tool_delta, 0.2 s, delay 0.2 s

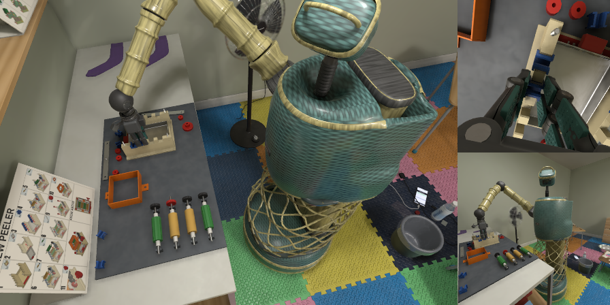R -424 904 741, 2 100 -2, -23 2 97, 23. Base. Camera 1012, -3 81 59, 100 4 0

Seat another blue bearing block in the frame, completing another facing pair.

R500500508500500500489 B500500500
